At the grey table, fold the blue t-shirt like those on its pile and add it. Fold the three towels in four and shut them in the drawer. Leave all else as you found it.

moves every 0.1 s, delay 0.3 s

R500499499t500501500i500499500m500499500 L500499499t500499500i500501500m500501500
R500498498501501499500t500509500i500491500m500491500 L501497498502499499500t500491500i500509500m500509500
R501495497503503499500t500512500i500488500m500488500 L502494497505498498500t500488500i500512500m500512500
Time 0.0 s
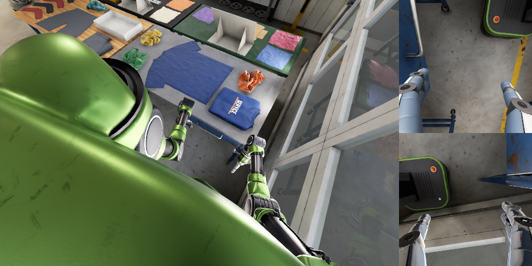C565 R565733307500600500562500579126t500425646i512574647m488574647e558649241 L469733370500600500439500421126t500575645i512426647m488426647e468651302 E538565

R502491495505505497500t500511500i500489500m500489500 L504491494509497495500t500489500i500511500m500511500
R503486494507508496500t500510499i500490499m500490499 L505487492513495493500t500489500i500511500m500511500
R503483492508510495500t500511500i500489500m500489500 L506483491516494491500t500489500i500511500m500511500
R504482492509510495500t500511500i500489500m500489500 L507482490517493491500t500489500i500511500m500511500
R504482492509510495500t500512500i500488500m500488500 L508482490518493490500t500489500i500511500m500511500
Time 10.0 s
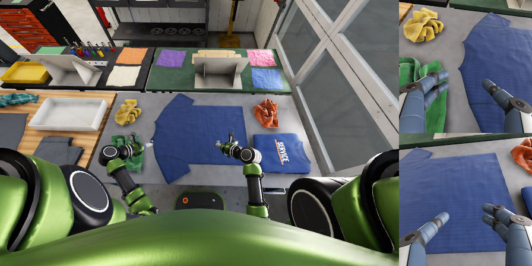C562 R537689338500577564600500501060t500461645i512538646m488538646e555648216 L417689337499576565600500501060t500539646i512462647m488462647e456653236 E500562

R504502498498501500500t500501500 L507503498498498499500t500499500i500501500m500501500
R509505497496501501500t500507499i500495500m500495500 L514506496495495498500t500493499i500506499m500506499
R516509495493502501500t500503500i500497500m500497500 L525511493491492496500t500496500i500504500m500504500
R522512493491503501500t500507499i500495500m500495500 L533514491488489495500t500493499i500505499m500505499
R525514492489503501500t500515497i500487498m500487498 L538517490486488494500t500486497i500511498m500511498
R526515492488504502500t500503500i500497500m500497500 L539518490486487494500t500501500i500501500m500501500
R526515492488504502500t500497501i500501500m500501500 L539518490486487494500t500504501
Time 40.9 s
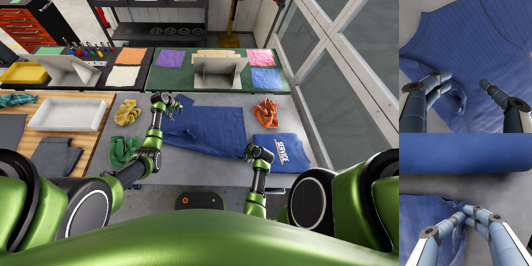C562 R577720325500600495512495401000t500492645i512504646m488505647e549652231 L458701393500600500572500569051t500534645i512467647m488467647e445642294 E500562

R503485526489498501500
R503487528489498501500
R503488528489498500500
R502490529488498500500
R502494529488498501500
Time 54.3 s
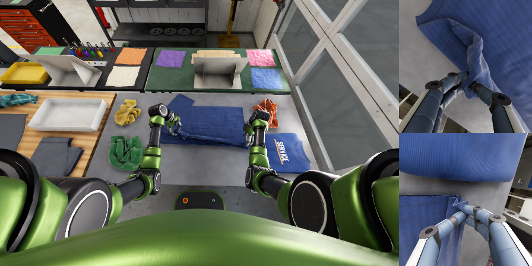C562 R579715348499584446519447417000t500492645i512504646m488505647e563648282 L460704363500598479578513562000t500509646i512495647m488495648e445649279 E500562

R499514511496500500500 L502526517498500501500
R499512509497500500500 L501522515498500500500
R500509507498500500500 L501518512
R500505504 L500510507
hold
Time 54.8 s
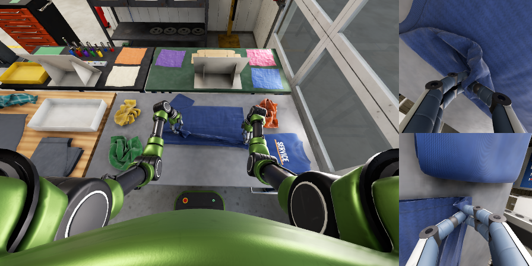C562 R579720354499580439519441422000t500492645i512504646m488505647e565642293 L461715371499596473577517561000t500509646i512495647m488495648e446643291 E500562

hold
hold
hold
hold
hold
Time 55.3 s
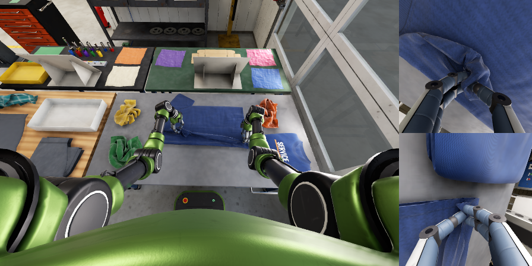C562 R579722355499579438519440423000t500492645i512504646m488505647e565641295 L461718374500596473578517561000t500509646i512495647m488495648e446642294 E500562

R500498498501500500500 L500495494501500500500
R500495495503500500500 L500490488502500500500
R500492492505500500500 L500482480504500500500
R499489489506500500500 L499476475505500500500
R499488488507500500500 L499473471506500500500
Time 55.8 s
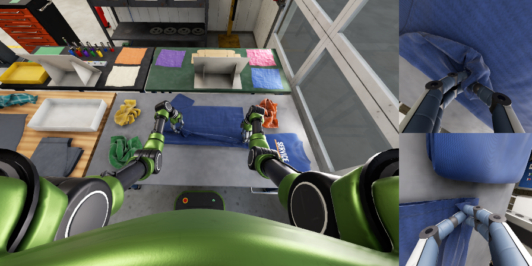C562 R579722355499579439519440422000t500492645i512504646m488505647e565641293 L461717372500596473578517561000t500509646i512495647m488495648e446643291 E500562

R499487488507500500500 L499473470506500500500
R500487488507500500500 L499473470506500500500
R500488489507500500500 L499473470506500500500
R500488489507500500500 L499473470506500500500
R500488488507500500500 L499473469505500500500
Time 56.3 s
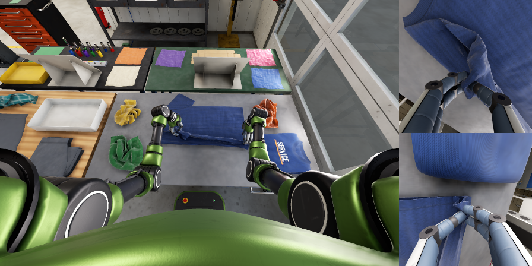C562 R579718351499585447519449416000t500492645i512504646m488505647e563647282 L461707362500598482578511562000t500509646i512495647m488495648e445650274 E500562

R500488487508500500500 L499475467505500500500
R500490485508500500500 L500477466506500500500
R500493484508500500500 L500483464506501500500
R500496483507500500500 L501488462506501500500
R500498483507500500500 L501492460505501500500
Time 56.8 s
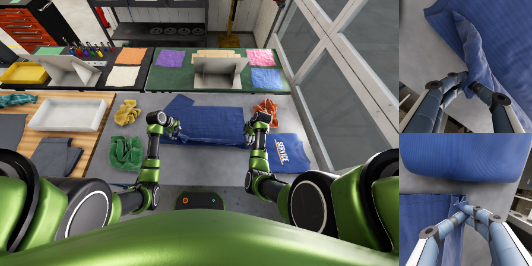C562 R579713347499590457519458411000t500492645i512504646m488505647e561651271 L461696349500600491578506563000t500509646i512495647m488496648e445654258 E500562

R500499483508500500500 L502494459506501500500
R500499482508500500500 L502495460506501500500
R500499482508500499500 L502495459506501500500
R501499481508500499500 L502495459506501500500
R501500482508500500500 L501497460505501500500
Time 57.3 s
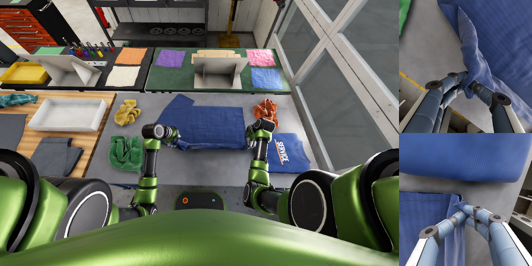C562 R579712340499595468519469407000t500492645i512504646m488505647e558654259 L462692333499600500579500562000t500509646i512495647m488496648e444654237 E500562

R501502482507500500500 L501503463504501500500
R501505484507500500500 L501510468
R502508488505500500500 L500520478500501500500
R502509493 L499527490498500500500
R501506502499500500500 L498523508496500500500
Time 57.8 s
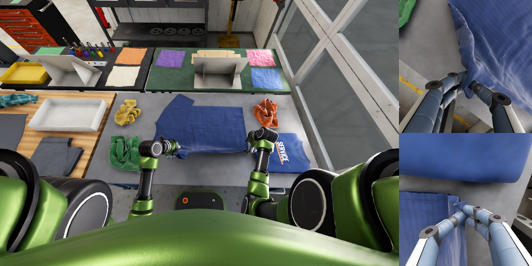C562 R580713334499598479519479404000t500492645i512504646m488505647e555654247 L463692318499600507579496561000t500509646i512495647m488496648e443649218 E500562

R500502510495500500500 L498514524494499500500
R499498516492500500500 L497505535494499500500
R499496517491500500500 L497501539493498500500
R499495517491500500500 L497500540494498500500
R499494516491500500500 L497499539494498500500
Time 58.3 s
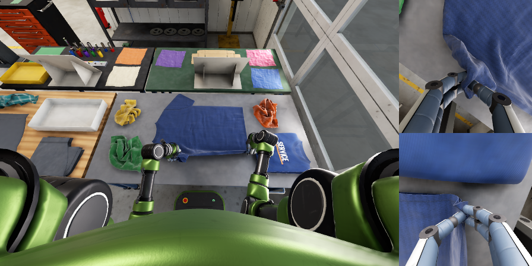C562 R580715335499597477519477405000t500492645i512504646m488505647e556654250 L462700322500600501579500561000t500509646i512495647m488496648e443651224 E500562

R499495516491500500500 L497500538494499500500
R499497516491500500500 L497502538494499500500
R499500515490500500500 L498506538494499500500
R499503515491500500500 L499509538493499500500
R500504515491500500500 L499511538493500500500
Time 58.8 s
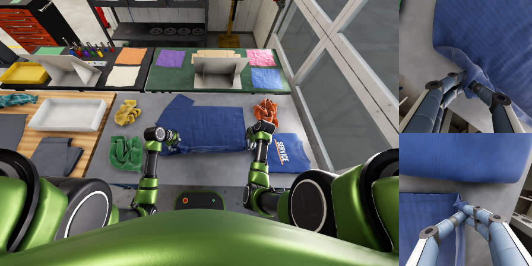C562 R580713341499593464519464409000t500492645i512504646m488505647e559653263 L461701338500600492578505562000t500509646i512495647m488496648e445654246 E500562

R500505515491500500500 L499511538494500500500
R500505515491500500500 L499511537494500501500
R500506514491500500500 L500512536495500501500
R500508513492500500500 L500516534495500500500
R499510512493500500500 L500519532496500500500
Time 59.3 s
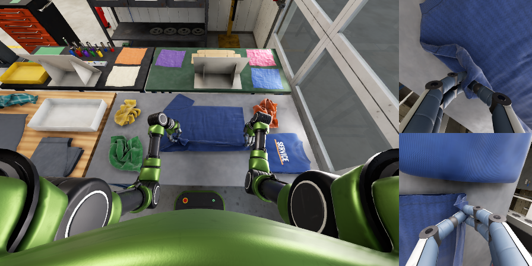C562 R579715347499587451519452415000t500492645i512504646m488505647e562650276 L460706354500598481578512562000t500509646i512495647m488495648e445652266 E500562

R499513511494500500500 L500522531496500500500
R499514510495500500500 L501523529497500500500
R500512509495500500500 L501521524498500500500
R500509507 L501516518498500500500
R500505504498500500500 L500509510
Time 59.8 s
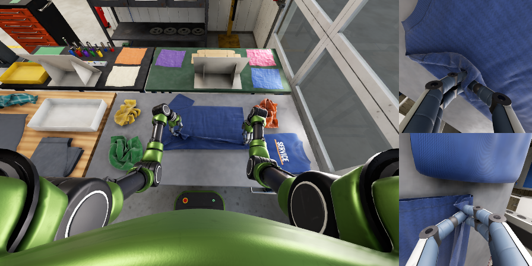C562 R579720352499581441519443420000t500492645i512504646m488505647e565644289 L460714368499597474578517561000t500509646i512495647m488495648e445646285 E500562

hold
hold
L499499499501500500500
hold
hold
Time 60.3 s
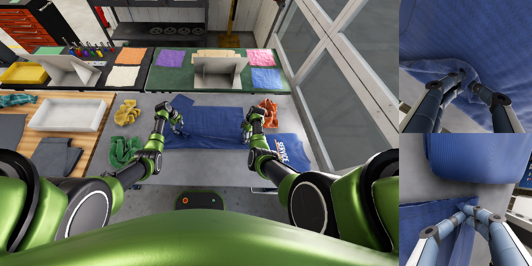C562 R579723354499579439519440422000t500492645i512504646m488505647e565641294 L461718372499596472578518560000t500509646i512495647m488495648e446642292 E500562

hold
hold
L500499500
hold
hold
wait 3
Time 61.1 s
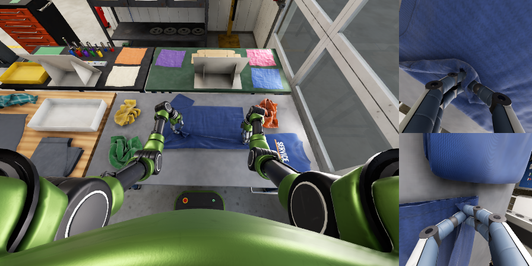C562 R579723354499579439519440422000t500492645i512504646m488505647e565641294 L461718373499596473578518560000t500509646i512495647m488495648e446642293 E500562

hold
hold
hold
hold
L499500499
hold
hold
hold
L500499499
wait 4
L500502499506500500500
L501505500512500500500
L502507499516500499500
L502507499517500499500
L502505499512500500500
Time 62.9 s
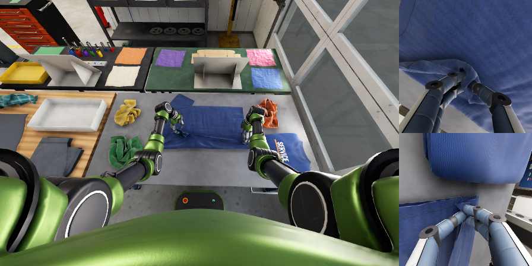C562 R579723354499579439519440422000t500492645i512504646m488505647e565641294 L461719373499597478578515561000t500509646i512495647m488495648e446644289 E500562

hold
hold
hold
hold
hold
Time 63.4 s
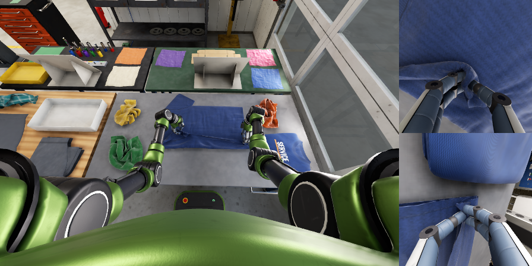C562 R579723355499579439519440422000t500492645i512504646m488505647e566641295 L462721374499600493578505563000t500509646i512495647m488495648e446648282 E500562

hold
hold
L499500499
hold
hold
L500500499
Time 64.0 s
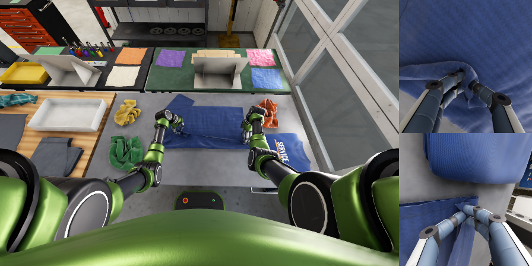C562 R579723355499579439519440422000t500492645i512504646m488505647e565641294 L461722374499600493578505563000t500509646i512495647m488495648e446648281 E500562

hold
L500500499
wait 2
Lt500478487i500517490m500517490
Lt500498496i500498497m500498497
Lt500521500i500482499m500479499
Lt500528501i500475500m500472500
Lt500532501i500474501m500472501
Lt500517500i500479500m500480500
Lt500506500i500488500m500490500
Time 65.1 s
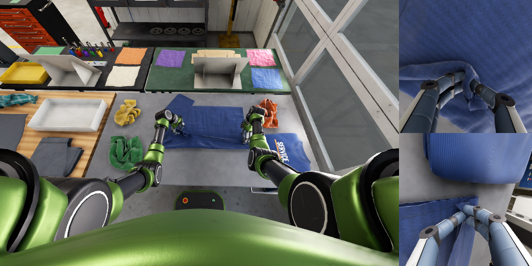C562 R579723355499579439519440422000t500492645i512504646m488505647e565641294 L462722374499600493578505563023t500523645i512483646m488482646e446648282 E500562

Li500494500m500496500
L500500499m500499500
Lt500499500
L499501499
hold
L499501499
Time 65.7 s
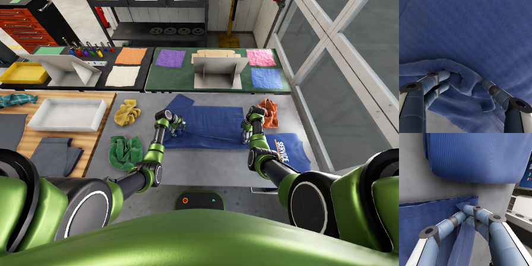C562 R579723355499579439519440422000t500492645i512504646m488505647e565641294 L462722374499600493578505563058t500539646i512463647m488463647e446648281 E500562

hold
L500501499
hold
hold
L500500499
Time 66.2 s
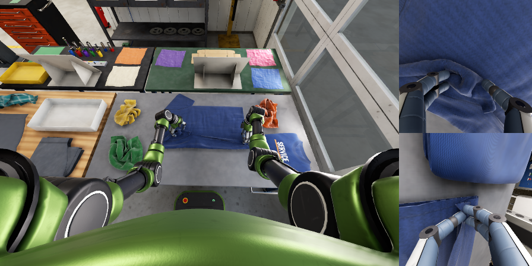C562 R579723355499579439519440422000t500492645i512504646m488505647e565641294 L461723374499600493578505563058t500538646i512463647m488463647e446648282 E500562

L500501499
hold
hold
hold
hold
hold
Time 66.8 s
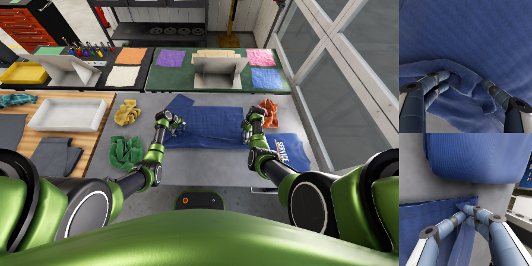C562 R579723355499579439519440422000t500492645i512504646m488505647e565641294 L462723374499600493578505563058t500538646i512463647m488463647e446648282 E500562

hold
L500500499
hold
hold
L499500499
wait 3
R499498497501500500500t500521488i500485492m500483491 L500496499t500501500i500499500m500499500
R499496495502500500500t500508495i500497497m500496496 L500492499i500498500
R500495494506500500500t500492500i500511500m500510499 L500487499501500499500
R500494494509500500500t500486501i500516501m500515500 L500484499i500499500
R500496496514500500500t500484502i500517501m500516501 L499485499502500499500
R500498498518500500500t500490501i500510501m500510501 L499487500
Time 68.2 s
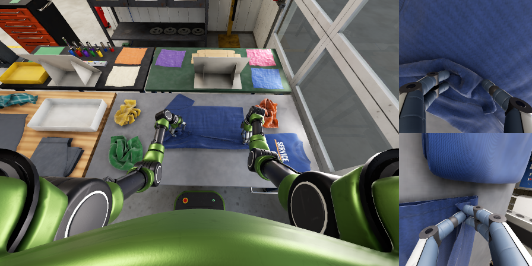C562 R579722354499580440519441422000t500492644i512505646m488506646e565643291 L461722373499600493578505563059t500539646i512462647m488462647e446648281 E500562

R500500499521500500500t500497500i500504500m500504500 L499490500502500500500
R500500500522500499500 L499491500502500500500
R499501503522500499500t500501500 L499492501502500500500
R499501507522500499500 L499492501502500500500
R500502511522500500500 L498492502503500500500
